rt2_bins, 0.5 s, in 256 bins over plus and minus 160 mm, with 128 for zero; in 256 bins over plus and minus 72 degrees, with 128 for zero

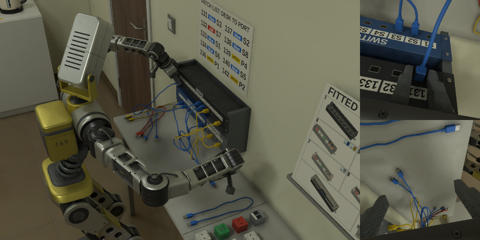R 413 -389 186, 1 53 -85, -100 3 0, 100. L 544 182 284, 50 -1 -86, 3 100 0, 23. Base. Camera -208 -1341 1245, 37 73 -57, 89 -45 0

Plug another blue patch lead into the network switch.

0 128 128 128 128 128 128 22 116 133 146 128 130 129 202 128 128 128
